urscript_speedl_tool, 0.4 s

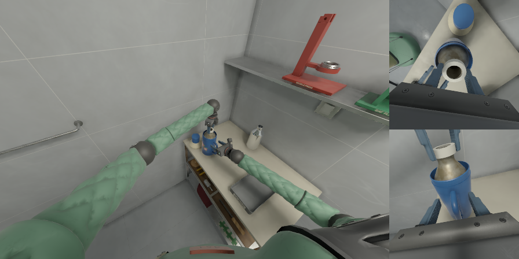R 158 747 638, -50 35 79, 85 0 53, 66. L 117 663 708, 1 100 0, 53 0 85, 50. Base. Camera 914, 0 68 73, 100 0 0

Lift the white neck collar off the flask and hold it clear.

speedl(in_tool([0.022, 0.002, -0.086, 0.02, 0.00, 0.00]), a=5) # right
rq_move(102) # right
speedl(in_tool([0.002, -0.015, -0.093, 0.01, 0.02, 0.07]), a=5) # left
rq_move(149) # left
set_base([0.000, 0.000, -0.002])
